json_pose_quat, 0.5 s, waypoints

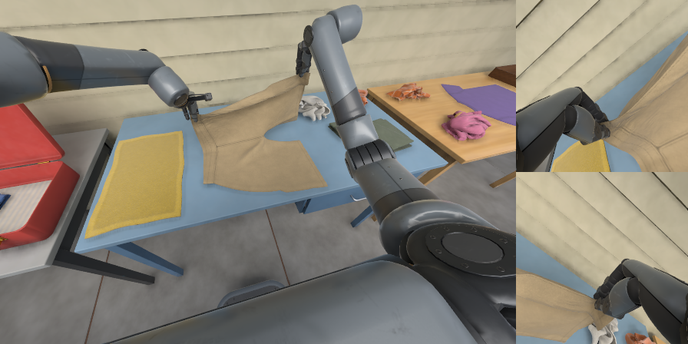R 763 -347 1116, 25 0 -97, 97 0 25, 0, tips 15 38 124, 24 50 125, 6 51 125, -13 48 121. L 747 73 1001, 17 0 -99, -99 -1 -17, 0, tips 16 -38 124, 24 -53 126, 6 -53 125, -13 -48 121. Base. Head -14 52. Camera 124 -19 1389, 60 -15 -78, -25 -97 0
{"right": {"position": [0.763, -0.347, 1.116], "rotation": [0.090, 0.701, 0.702, 0.089], "gripper": 0.000, "thumb": [0.015, 0.038, 0.124], "index": [0.024, 0.050, 0.125], "middle": [0.006, 0.051, 0.125], "ring": [-0.013, 0.048, 0.121]}, "left": {"position": [0.747, 0.073, 1.001], "rotation": [0.059, -0.706, 0.703, -0.061], "gripper": 0.000, "thumb": [0.016, -0.038, 0.124], "index": [0.024, -0.053, 0.126], "middle": [0.006, -0.053, 0.125], "ring": [-0.013, -0.048, 0.121]}, "base": [0.000, 0.000, 0.000], "head": [-0.250, 0.901]}

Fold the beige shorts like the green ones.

{"right": {"position": [0.723, -0.346, 1.085], "rotation": [0.093, 0.700, 0.702, 0.095], "thumb": [0.020, 0.068, 0.110], "index": [0.022, 0.032, 0.117], "middle": [0.006, 0.042, 0.120]}, "left": {"position": [0.716, 0.073, 0.988], "rotation": [0.074, -0.705, 0.701, -0.078], "thumb": [0.021, -0.070, 0.109], "index": [0.022, -0.033, 0.117], "middle": [0.006, -0.045, 0.120]}}
